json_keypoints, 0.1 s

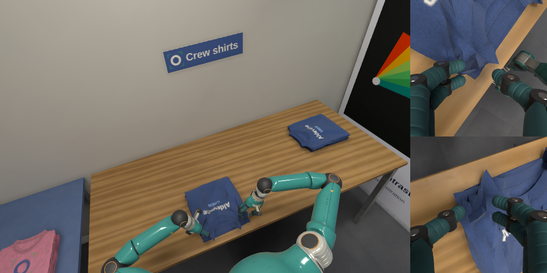R 402 -121 79, 5 36 -93, 22 91 36, 34, tips 0 -26 145, 12 25 147, -12 25 146. L 405 119 81, 5 -36 -93, -82 -55 16, 34, tips 0 26 145, 12 -25 146, -12 -25 146. Base. Camera -124 170 1185, 72 -18 -67, -34 -93 -11
{"right": {"points": [396.5, -164.6, 191.1, 396.1, -145.5, 69.5, 407.9, -96.5, 89.3], "thumb": [0.0, -26.2, 145.4], "index": [11.5, 24.9, 147.0], "middle": [-11.5, 25.2, 146.4]}, "left": {"points": [398.8, 161.9, 193.2, 383.1, 104.5, 85.6, 427.1, 133.8, 76.9], "thumb": [0.0, 26.0, 145.3], "index": [11.5, -24.9, 146.2], "middle": [-11.5, -24.6, 146.5]}, "base": [0.0, 0.0, 0.000]}

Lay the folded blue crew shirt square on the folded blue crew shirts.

{"right": {"points": [400.1, -156.3, 197.3, 406.1, -145.5, 74.9, 402.6, -93.8, 91.3], "thumb": [0.0, -26.5, 145.3], "index": [11.5, 25.1, 147.1], "middle": [-11.5, 25.9, 146.6]}, "left": {"points": [402.4, 154.2, 199.2, 393.3, 95.7, 91.3, 421.7, 140.0, 78.5], "thumb": [0.0, 26.3, 145.3], "index": [11.5, -24.9, 146.3], "middle": [-11.5, -25.1, 146.6]}}
